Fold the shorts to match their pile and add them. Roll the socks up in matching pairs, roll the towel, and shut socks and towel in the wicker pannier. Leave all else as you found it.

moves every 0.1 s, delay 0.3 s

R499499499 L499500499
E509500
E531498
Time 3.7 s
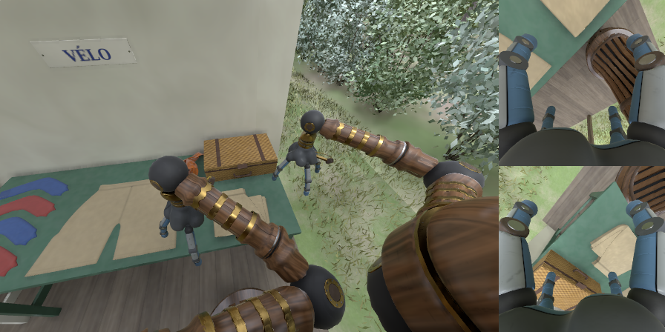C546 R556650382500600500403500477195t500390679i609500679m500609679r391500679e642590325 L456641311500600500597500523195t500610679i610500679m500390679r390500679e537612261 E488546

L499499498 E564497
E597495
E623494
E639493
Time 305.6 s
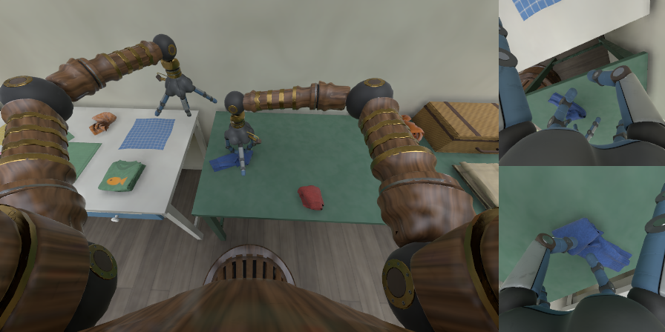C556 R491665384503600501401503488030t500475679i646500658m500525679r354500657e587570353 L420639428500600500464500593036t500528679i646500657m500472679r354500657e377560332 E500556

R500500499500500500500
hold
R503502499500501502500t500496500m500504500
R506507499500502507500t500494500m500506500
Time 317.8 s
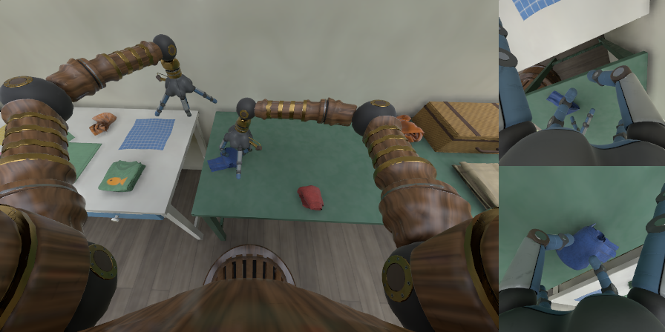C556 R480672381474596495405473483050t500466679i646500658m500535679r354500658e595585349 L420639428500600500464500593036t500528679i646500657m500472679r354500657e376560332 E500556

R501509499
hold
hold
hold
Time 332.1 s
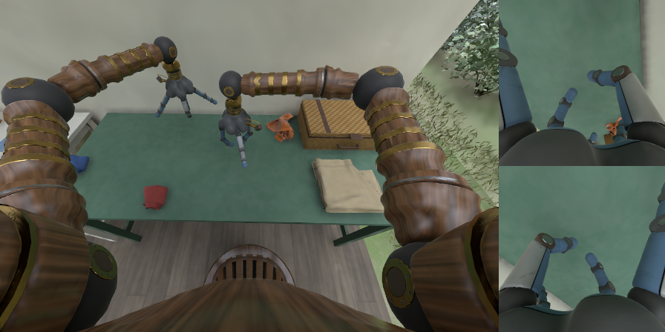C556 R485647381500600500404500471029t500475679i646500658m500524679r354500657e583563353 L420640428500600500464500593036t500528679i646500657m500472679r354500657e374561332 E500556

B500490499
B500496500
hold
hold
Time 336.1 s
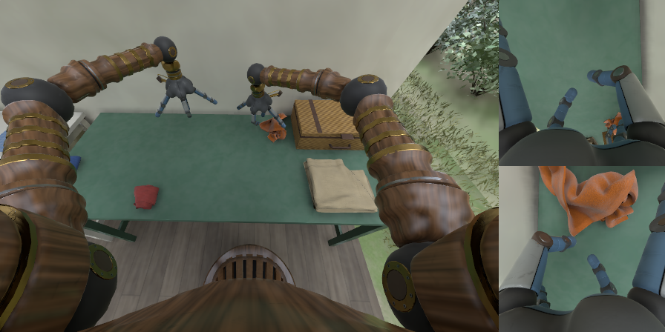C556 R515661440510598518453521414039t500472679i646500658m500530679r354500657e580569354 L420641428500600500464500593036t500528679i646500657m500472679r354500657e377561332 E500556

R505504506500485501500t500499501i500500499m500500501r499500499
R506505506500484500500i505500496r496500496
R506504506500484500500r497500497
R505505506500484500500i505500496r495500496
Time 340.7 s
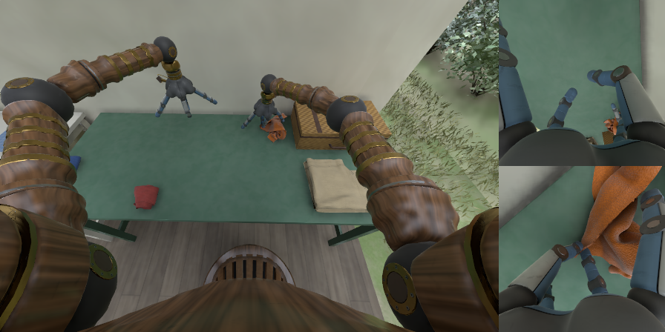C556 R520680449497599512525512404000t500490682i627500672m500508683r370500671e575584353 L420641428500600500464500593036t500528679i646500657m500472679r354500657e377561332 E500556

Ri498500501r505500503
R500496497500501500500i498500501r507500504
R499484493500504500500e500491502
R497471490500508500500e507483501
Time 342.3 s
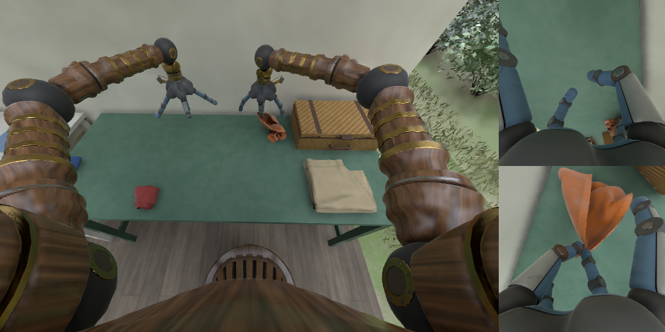C556 R515644434502599511479511403000t500490682i616500677m500508683r385500677e588562353 L420641428500600500464500593036t500528679i646500657m500472679r354500657e377562332 E500556

R496468481498516501500e497485500
R496468482498516500500e496484499
R497469482498516500500e496485499
R497469483498515501500e498485498
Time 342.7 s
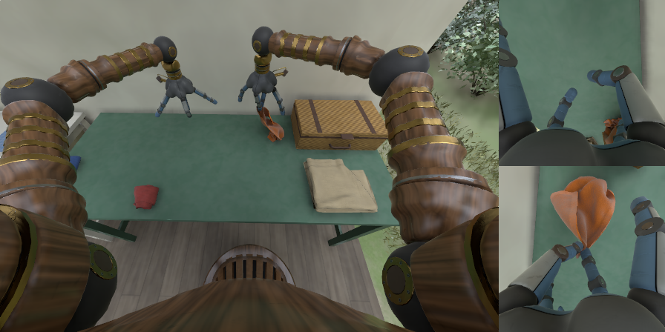C556 R513631428502600508459509409000t500490682i616500677m500508683r385500677e590551352 L420640428500600500464500593036t500528679i646500657m500472679r354500657e376561332 E500556

R499470483498515501500
R499471484498516501500
R500472485499516501500
R500473484499516501500e499486497
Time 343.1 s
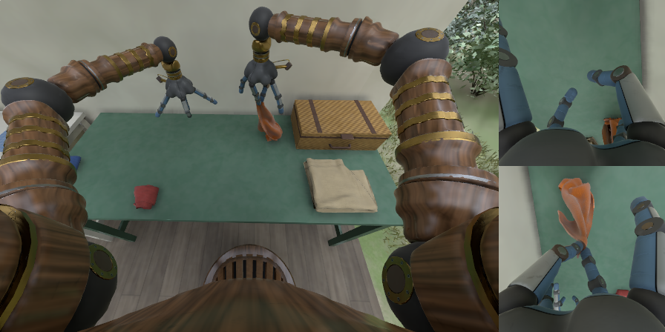C556 R512617420504600506438507422000t500490682i616500677m501508683r385500677e591543350 L420641428500600500464500593036t500528679i646500657m500472679r354500657e377561332 E500556

R501473485499516501500e499483496
R500473485499515501500
R500474485499515500500
R501475485499516500500
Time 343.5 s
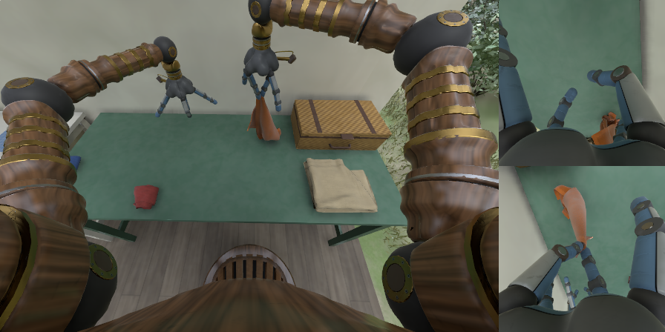C556 R511604413503600503419505441000t500490682i616500677m501508683r385500677e593536348 L420640428500600500464500593036t500528679i646500657m500472679r354500657e377561332 E500556

R501474486500516501500
R501475486500516501500e500485495
R501475485499516501500e498484495
R501475486499515501500
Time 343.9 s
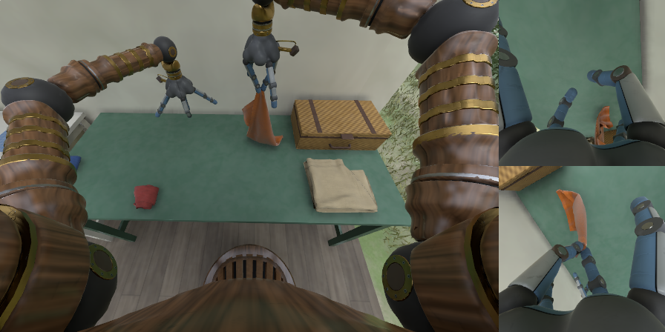C556 R511594408503600502409504459000t500490682i616500677m501508683r385500677e594529346 L420640428500600500464500593036t500528679i646500657m500472679r354500657e377561332 E500556

R501476486500515501500
R501476486500516500500e499495498
R501476487500516500500e499501501
R501477487499516501500
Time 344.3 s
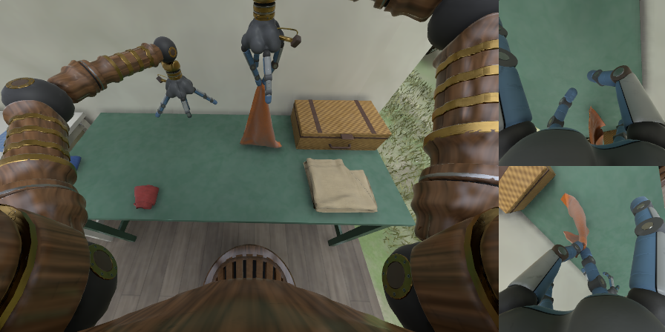C556 R511582401502600501401502485000t500490682i616500677m501508683r385500677e596521342 L420641428500600500464500593036t500528679i646500657m500472679r354500657e377561333 E500556

R501478487499516501500
R501478487500515501500
R501479487500515501500
R501479487499516501500e498495498
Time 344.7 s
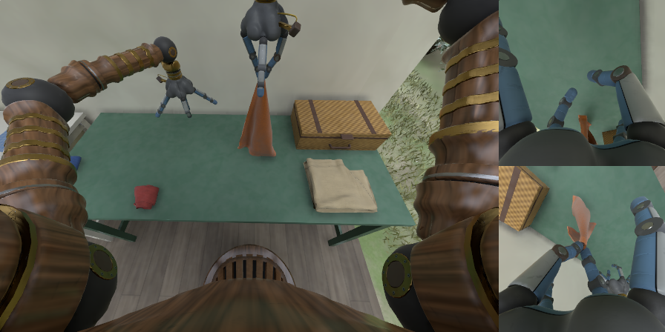C556 R511573396502600501401502510000t500490682i616500677m501508683r385500677e597518340 L420641428500600500464500593036t500528679i646500657m500472679r354500657e377561332 E500556

R501480488499516501500e497502502
R501480489500516500500e498499500
R501481489500516500500e498493497
R501482489499514501500e498490495
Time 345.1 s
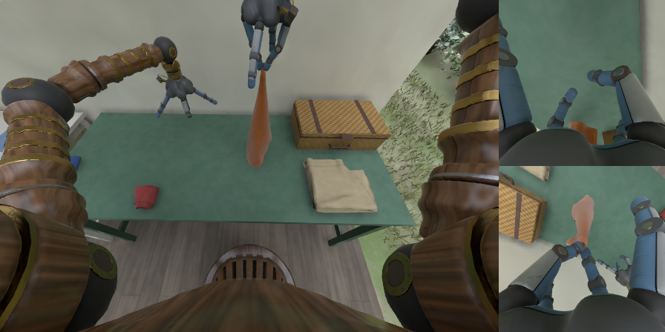C556 R511563391501600500406500534000t500490682i616500677m501508683r385500677e599513338 L420641428500600500464500593036t500528679i646500657m500472679r354500657e377561333 E500556

R501489492499509501500
R502496496500503500500
R502499499
hold
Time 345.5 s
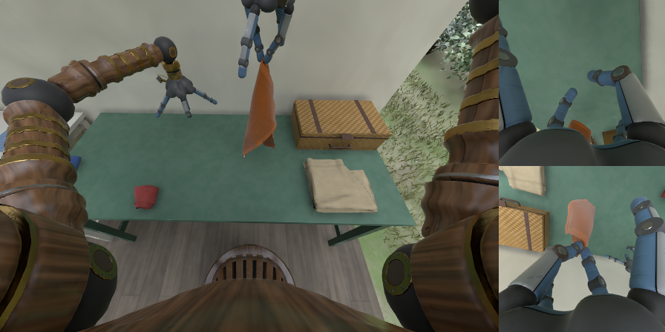C556 R511556387500600500416500554000t500490682i616500677m501508683r385500677e599510336 L420641428500600500464500593036t500528679i646500657m500472679r354500657e377561333 E500556

hold
hold
hold
hold
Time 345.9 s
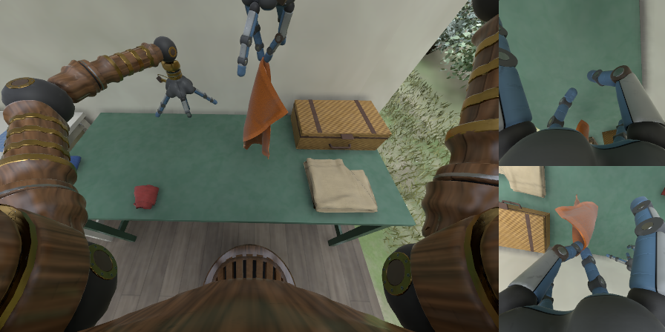C556 R511556387500600500416500554000t500490682i616500677m501508683r385500677e599509335 L420641428500600500464500593036t500528679i646500657m500472679r354500657e377561333 E500556

hold
hold
hold
hold
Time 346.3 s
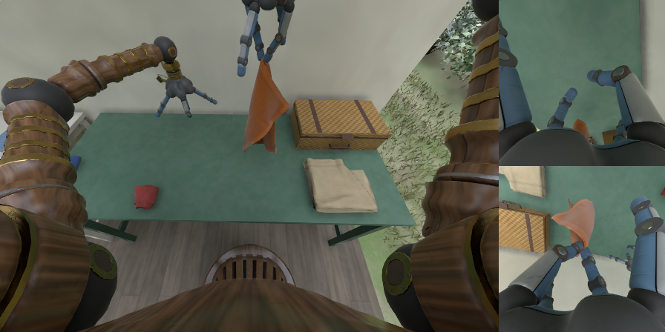C556 R511556387500600500416500554000t500490682i616500677m501508683r385500677e599509335 L420640428500600500464500593036t500528679i646500657m500472679r354500657e377561333 E500556

hold
hold
hold
hold
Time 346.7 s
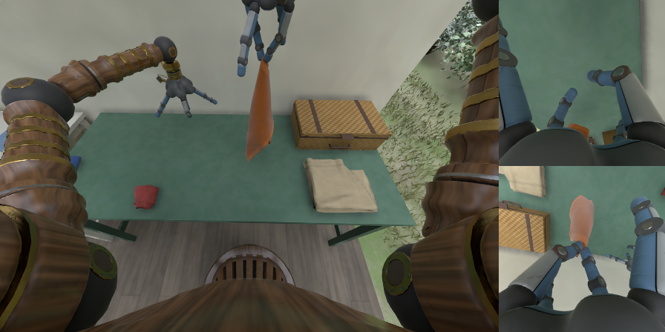C556 R511556387500600500416500554000t500490682i616500677m501508683r385500677e599509335 L420640428500600500464500593036t500528679i646500657m500472679r354500657e377561333 E500556

hold
hold
hold
hold
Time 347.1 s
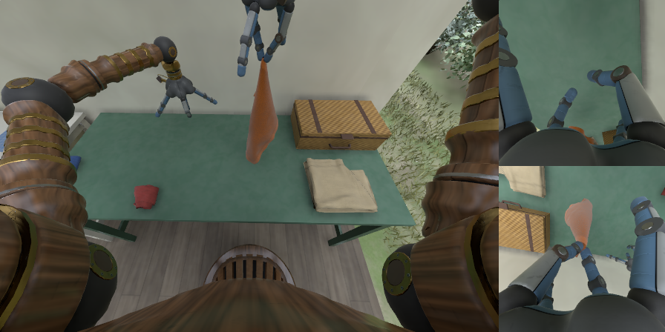C556 R511556387500600500416500554000t500490682i616500677m501508683r385500677e599509335 L420640428500600500464500593036t500528679i646500657m500472679r354500657e377561333 E500556

hold
hold
hold
hold
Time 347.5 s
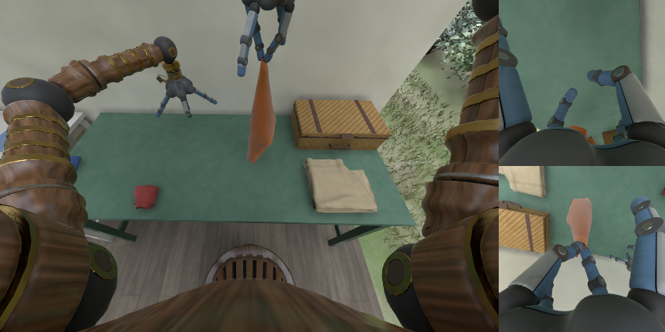C556 R511556387500600500416500554000t500490682i616500677m501508683r385500677e599509335 L420640428500600500464500593036t500528679i646500657m500472679r354500657e377561333 E500556

hold
hold
hold
hold
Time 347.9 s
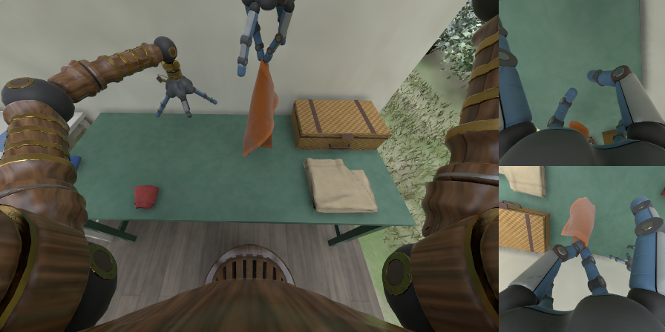C556 R511556387500600500416500554000t500490682i616500677m501508683r385500677e599509335 L420640428500600500464500593036t500528679i646500657m500472679r354500657e377561333 E500556

hold
hold
hold
hold
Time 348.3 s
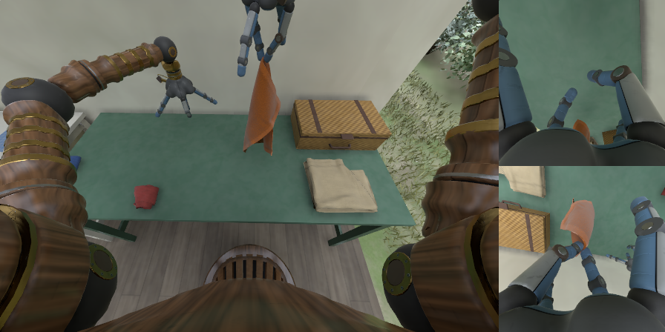C556 R511556387500600500416500554000t500490682i616500677m501508683r385500677e599509335 L420640428500600500464500593036t500528679i646500657m500472679r354500657e377561333 E500556

hold
hold
hold
hold
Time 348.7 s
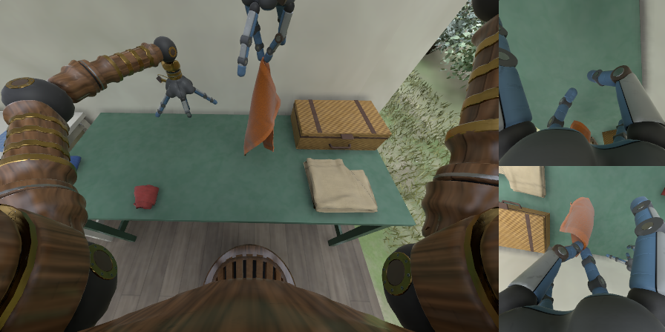C556 R511556387500600500416500554000t500490682i616500677m501508683r385500677e599509335 L420640428500600500464500593036t500528679i646500657m500472679r354500657e377561333 E500556

hold
hold
hold
hold
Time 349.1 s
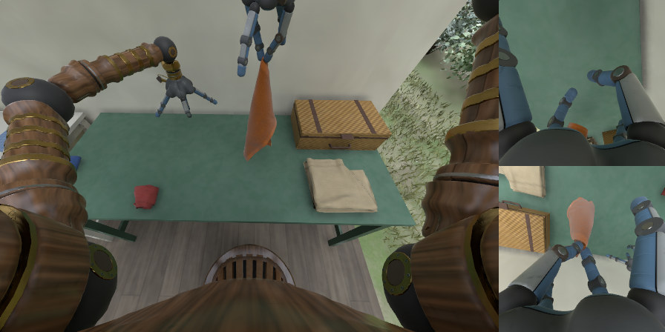C556 R511556387500600500416500554000t500490682i616500677m501508683r385500677e599509335 L420640428500600500464500593036t500528679i646500657m500472679r354500657e377561333 E500556

hold
hold
hold
hold
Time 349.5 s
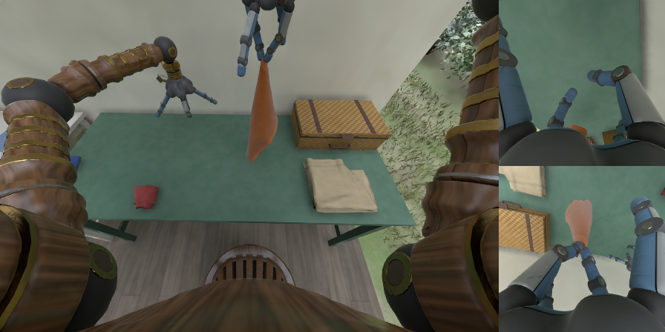C556 R511556387500600500416500554000t500490682i616500677m501508683r385500677e599509335 L420640428500600500464500593036t500528679i646500657m500472679r354500657e377561333 E500556

hold
hold
hold
hold
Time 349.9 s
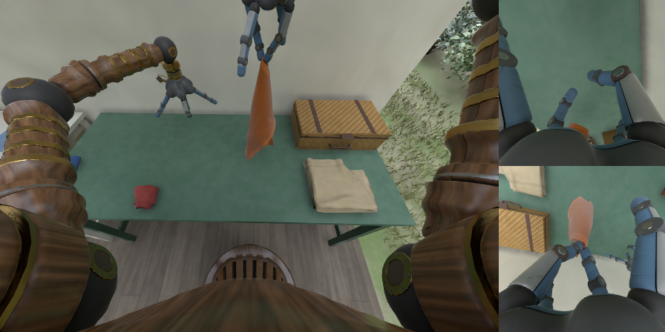C556 R511556387500600500416500554000t500490682i616500677m501508683r385500677e599509335 L420640428500600500464500593036t500528679i646500657m500472679r354500657e377561333 E500556

hold
hold
hold
hold
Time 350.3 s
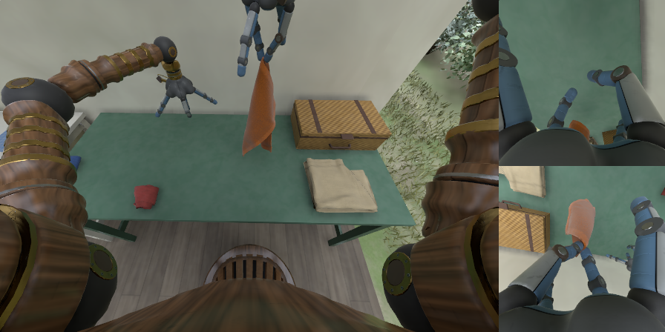C556 R511556387500600500416500554000t500490682i616500677m501508683r385500677e599509335 L420640428500600500464500593036t500528679i646500657m500472679r354500657e377561333 E500556

hold
hold
hold
hold
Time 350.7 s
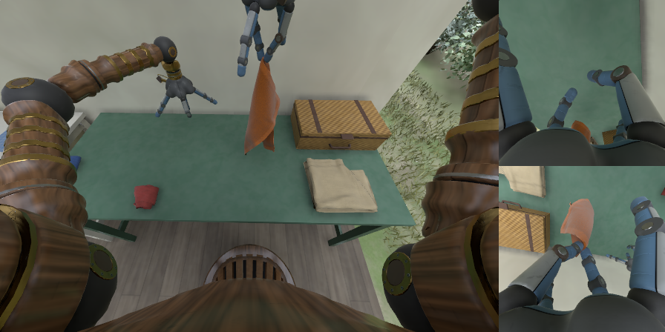C556 R511556387500600500416500554000t500490682i616500677m501508683r385500677e599509335 L420640428500600500464500593036t500528679i646500657m500472679r354500657e377561333 E500556

hold
hold
hold
hold
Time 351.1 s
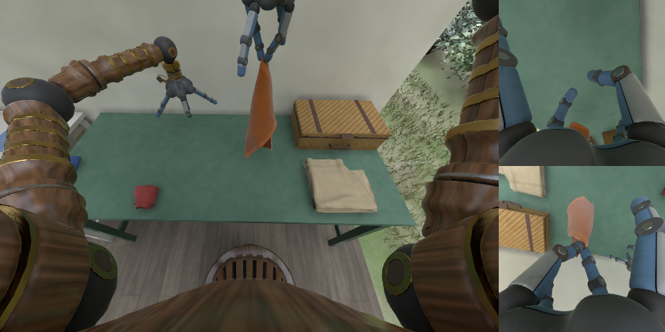C556 R511556387500600500416500554000t500490682i616500677m501508683r385500677e599509335 L420640428500600500464500593036t500528679i646500657m500472679r354500657e377561333 E500556

hold
hold
hold
hold
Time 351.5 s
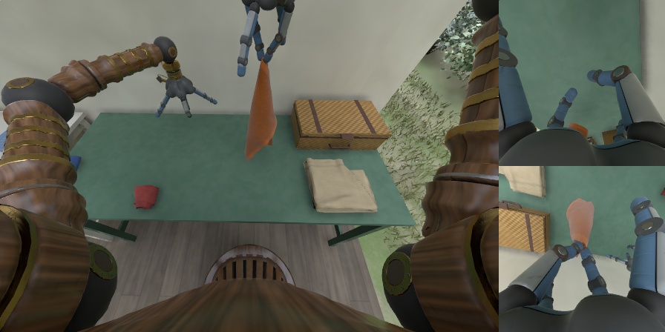C556 R511556387500600500416500554000t500490682i616500677m501508683r385500677e599509335 L420640428500600500464500593036t500528679i646500657m500472679r354500657e377561333 E500556

hold
hold
hold
hold
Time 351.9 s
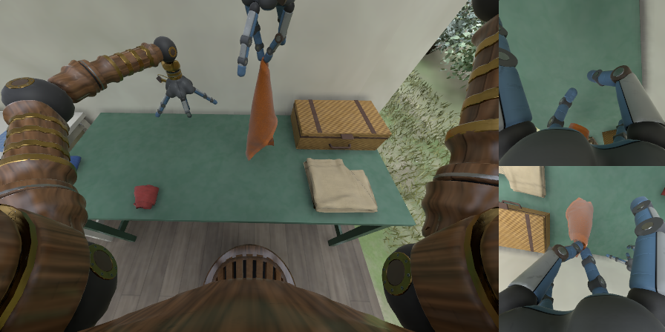C556 R511556387500600500416500554000t500490682i616500677m501508683r385500677e599509335 L420640428500600500464500593036t500528679i646500657m500472679r354500657e377561333 E500556

hold
hold
hold
hold
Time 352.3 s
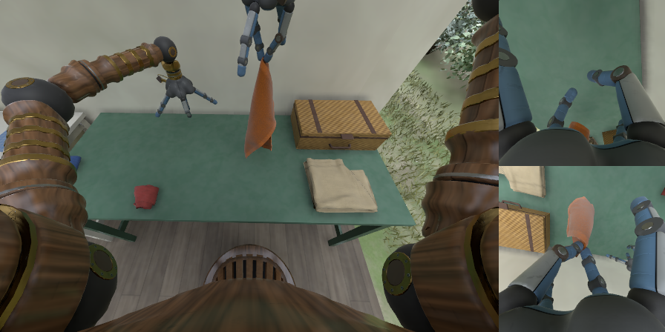C556 R511556387500600500416500554000t500490682i616500677m501508683r385500677e599509335 L420640428500600500464500593036t500528679i646500657m500472679r354500657e377561333 E500556

hold
hold
hold
hold
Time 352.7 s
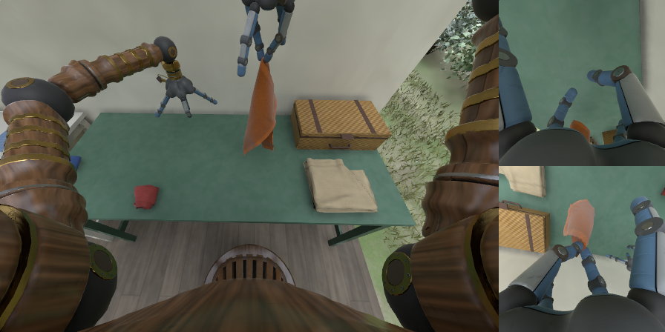C556 R511556387500600500416500554000t500490682i616500677m501508683r385500677e599509335 L420640428500600500464500593036t500528679i646500657m500472679r354500657e377561333 E500556

hold
hold
hold
hold
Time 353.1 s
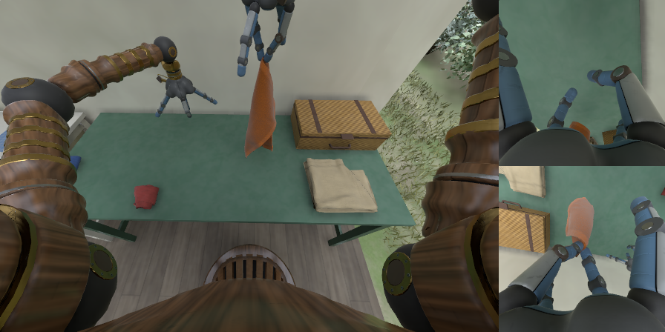C556 R511556387500600500416500554000t500490682i616500677m501508683r385500677e599509335 L420640428500600500464500593036t500528679i646500657m500472679r354500657e377561333 E500556

hold
hold
hold
hold
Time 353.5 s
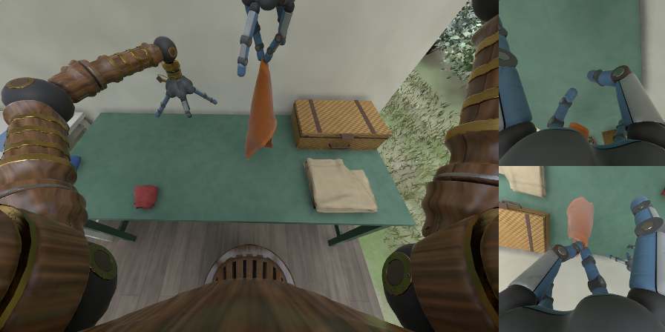C556 R511556387500600500416500554000t500490682i616500677m501508683r385500677e599509335 L420640428500600500464500593036t500528679i646500657m500472679r354500657e377561333 E500556

hold
hold
hold
hold
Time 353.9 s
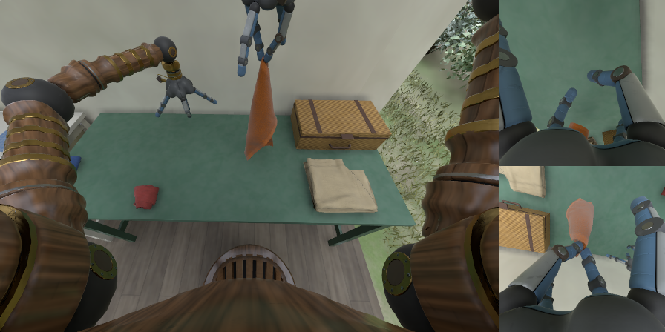C556 R511556387500600500416500554000t500490682i616500677m501508683r385500677e599509335 L420640428500600500464500593036t500528679i646500657m500472679r354500657e377561333 E500556

hold
hold
hold
hold
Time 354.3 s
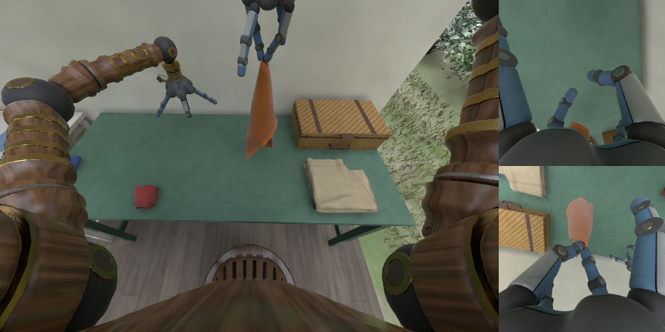C556 R511556387500600500416500554000t500490682i616500677m501508683r385500677e599509335 L420640428500600500464500593036t500528679i646500657m500472679r354500657e377561333 E500556

hold
hold
hold
hold
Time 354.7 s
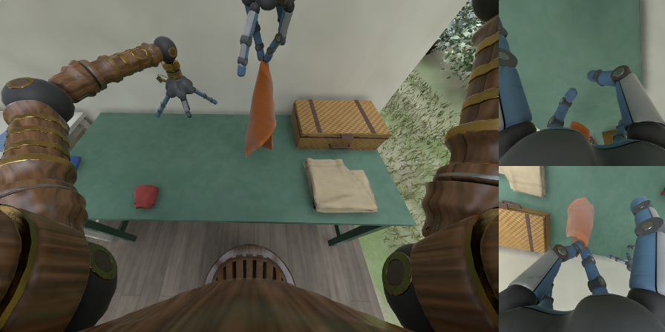C556 R511556387500600500416500554000t500490682i616500677m501508683r385500677e599509335 L420640428500600500464500593036t500528679i646500657m500472679r354500657e377561333 E500556

hold
hold
R502495503500504500500 L505493488502499497500t500506500m500494500
R503490507500508500500 L509488477505498493500t500511500m500489500
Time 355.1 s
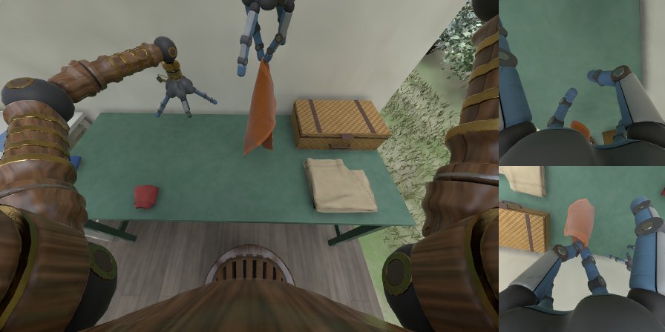C556 R511556387500600500416500554000t500490682i616500677m501508683r385500677e599509335 L420640428500600500464500593036t500528679i646500657m500472679r354500657e377561333 E500556

R502487507500509500500 L510485473506498491500t500513500m500487500
R502488506500509500500e491504506 L511485473505498491500e474503477
R503489507501509500500e492508508 L514486474505498491500e477503479
R504490509501509500500e492507507 L515488476505497491500e479506479
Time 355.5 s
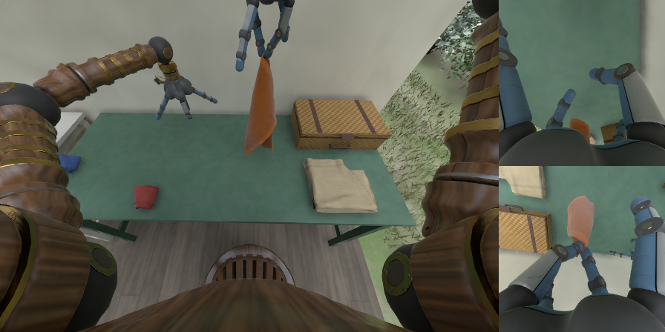C556 R511553389500600500420500561000t500490682i616500677m501508683r385500677e598508335 L422638422506600505462498592051t500536679i646500657m500465678r354500657e370561327 E500556

R504490508500509500500 L516488477505497491500
R503490507500509500500 L516488477505498491500
R503490507500509500500 L517490476505498491500
R503489507501509500500 L517490477505498491500
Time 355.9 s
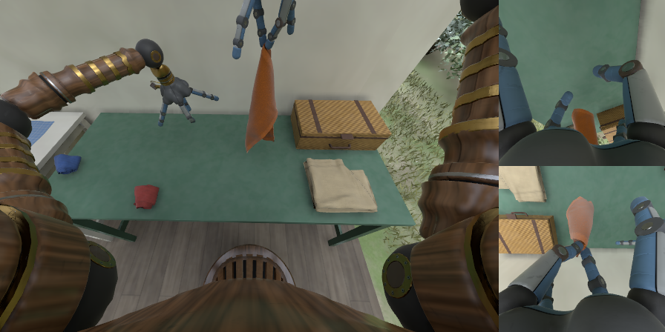C556 R512549393500600500429500571000t500490682i616500677m501508683r385500677e595509337 L429632413518597514458495591064t500542679i646500657m500458679r354500657e359562317 E500556

R503490507501509500500 L518491479505498491500e488512483
R503491506500509500500 L519492480505498491500e489514483
R503491507500509500500 L520494480505498491500e491515485
R504491507501509500500 L521496481505498491500
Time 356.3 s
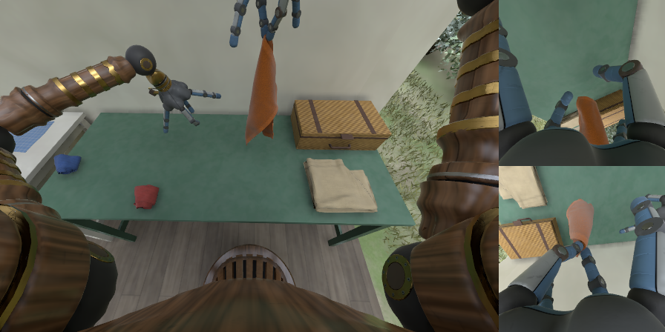C556 R513544397500600500440500580000t500490682i616500677m501508683r385500677e592508337 L436628404530593523454493589064t500542679i646500657m500458679r354500657e351567307 E500556

R504492506501509500500 L521497482506498492500
R503491506501508500500 L522497482507499494500
R503492506500507500500e489496502 L523498482508499495500
R503492506500507500500 L524498483508499495500
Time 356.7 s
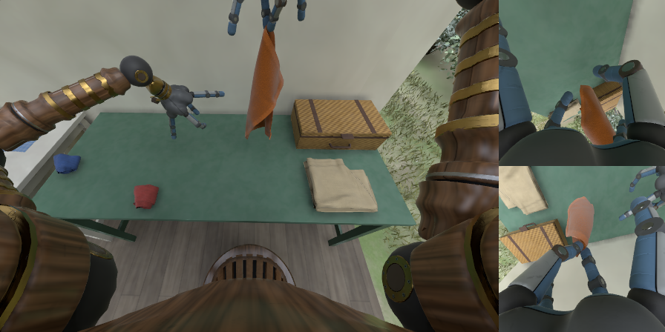C556 R513541400500600500450500587000t500490682i616500677m501508683r385500677e589506337 L444625397539587530451492587064t500542679i646500657m500458679r354500657e346572299 E500556

R503492506501508500500 L526498483508500495500
R503492506501508500500 L527498484508500495500
R503492506500507500500 L528498485508499495500
R503493506500507500500 L529498485508499495500
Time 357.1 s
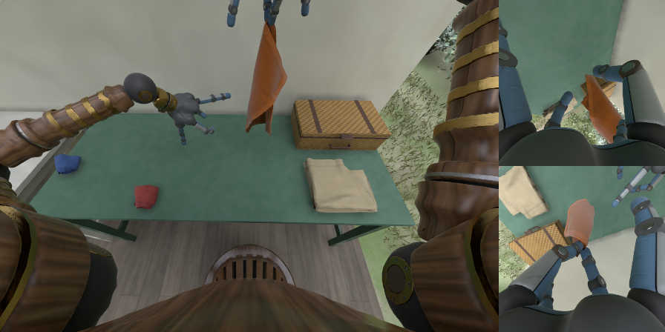C556 R514538404500600500462500592000t500490682i616500677m501508683r385500677e586504337 L455625390545578542448485584064t500542679i646500657m500458679r354500657e344579293 E500556

R503493506501507500500 L531499485508499495500
R503493505501507500500 L532499485509499495500
R503493505500508500500 L533499485509499496500
R503493505500508500500 L534499486508499496500
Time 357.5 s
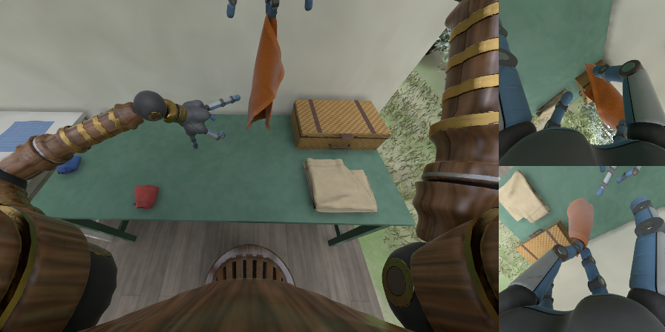C556 R515535408500600500472500596000t500490682i616500677m501508683r385500677e582503337 L468624384550569552446479581064t500542679i646500657m500458679r354500657e346589292 E500556

R503494505500507500500 L535499487508499495500
R503494505501507500500 L536500488509499495500
R503494505501508500500 L537500488509499495500
R503494505500508500500 L537499488508499495500
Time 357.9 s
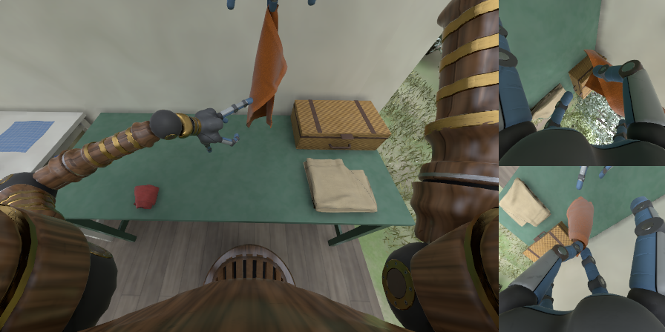C556 R515532411500600500484500599000t500490682i616500677m501508683r385500677e578503337 L482623379553559561443472577064t500542679i646500657m500458679r354500657e351603294 E500556

R503494505500507500500 L538500489508499496500
R503495504501507500500 L536501490508499496500
R502497502 L523500494506500497500
R502498499e494499500 L509499497
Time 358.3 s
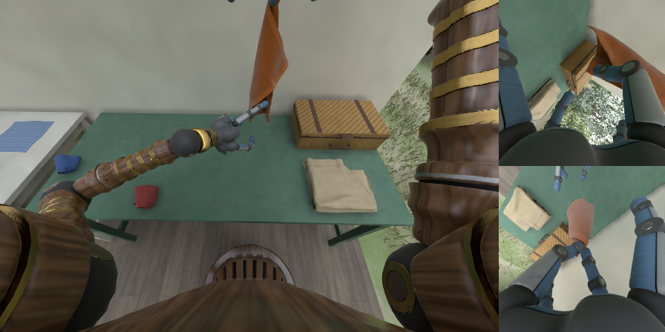C556 R516529414500600500495500600000t500490682i616500677m501508683r385500677e574502338 L497623375556547568439467573064t500542679i646500657m500458679r354500657e362620297 E500556

hold
hold
hold
hold
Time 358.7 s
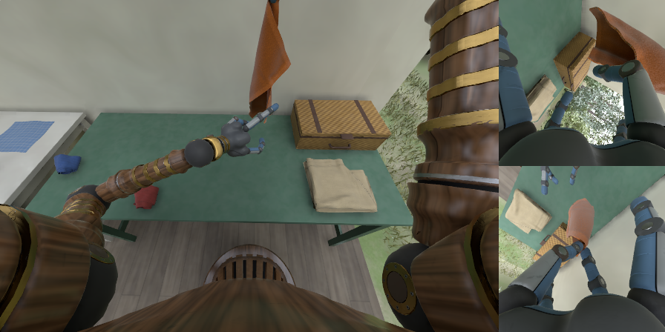C556 R516528415500600500500500600000t500490682i616500677m501508683r385500677e572502337 L506623374557541571438464570064t500542679i646500657m500458679r354500657e371629298 E500556

hold
hold
hold
hold
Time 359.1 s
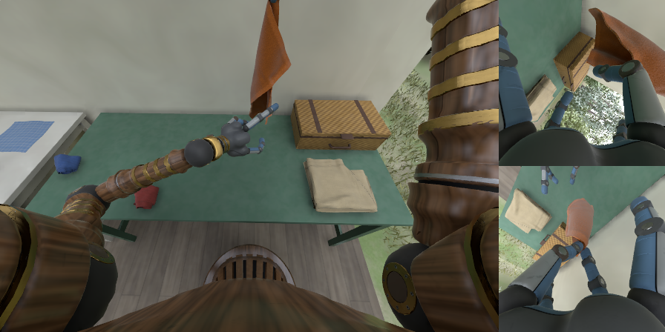C556 R516528415500600500500500600000t500490682i616500677m501508683r385500677e572501337 L506623374557541571438464570064t500542679i646500657m500458679r354500657e371629298 E500556

hold
hold
hold
hold
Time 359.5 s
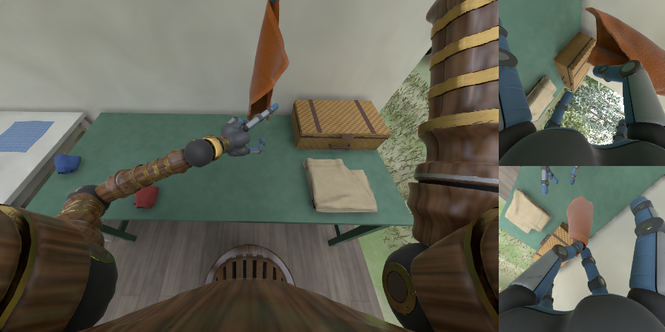C556 R516528415500600500500500600000t500490682i616500677m501508683r385500677e572501337 L505623374557541571438464570064t500542679i646500657m500458679r354500657e371629298 E500556

hold
hold
hold
hold
